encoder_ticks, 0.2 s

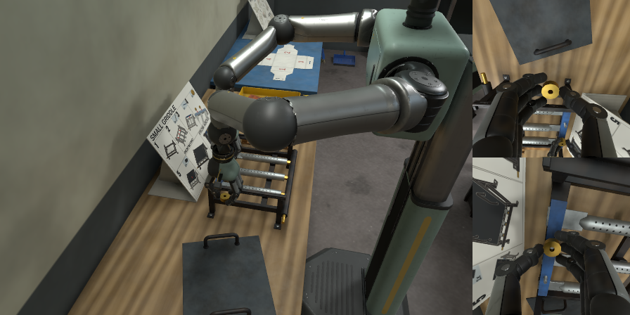R joints 86 10 -108 72 -71 1 -40, 569 -43 111, 0 -1 -100, -97 -24 0, 24, tips 0 -20 145, 23 14 145, 0 22 147, -23 13 145. L joints 100 41 -117 106 -68 2 -27, 505 230 171, 0 0 -100, 100 0 0, 26, tips 0 21 145, 23 -16 146, 0 -22 148, -23 -13 146. Torso joints 815. Base. Camera 285 985 933, 18 -76 -62, -97 -23 -1
3025,2157,817,2872,1240,2064,1594,24,0,-20,145,23,14,145,0,22,147,-23,13,145,3188,2520,719,3251,1269,2068,1737,26,0,21,145,23,-16,146,0,-22,148,-23,-13,146,815,0,0,2048

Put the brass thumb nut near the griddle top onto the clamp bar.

3022,2159,820,2873,1238,2063,1910,9,0,-6,140,23,10,144,0,8,143,-23,9,144,3189,2519,719,3250,1267,2071,1737,10,0,12,142,23,-14,145,0,-11,144,-23,-11,145,815,0,0,2048
